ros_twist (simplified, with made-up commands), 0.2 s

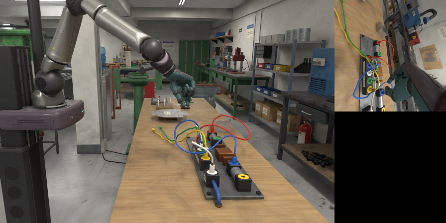R 629 -92 258, 30 -25 -92, 63 78 -1, 2, tips 15 35 123, 16 59 125, 7 44 72, -10 40 64, -21 39 58. Base. Camera 604 -1061 450, -4 97 -22, 100 5 1

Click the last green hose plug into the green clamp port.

twist: {linear: {x: -0.069, y: 0.222, z: -0.058}, angular: {x: 0.32, y: 0.35, z: -0.27}}
gripper: {position: 0.010}
thumb: {thumb_x: 0.000, thumb_y: 0.000, thumb_z: 0.000}
index: {index_x: 0.000, index_y: 0.000, index_z: 0.000}
middle: {middle_x: 0.000, middle_y: 0.000, middle_z: 0.000}
ring: {ring_x: 0.000, ring_y: 0.000, ring_z: 0.000}
little: {little_x: 0.000, little_y: 0.000, little_z: 0.000}
cmd_vel: {linear: {x: 0.000, y: 0.000}, angular: {z: 0.00}}
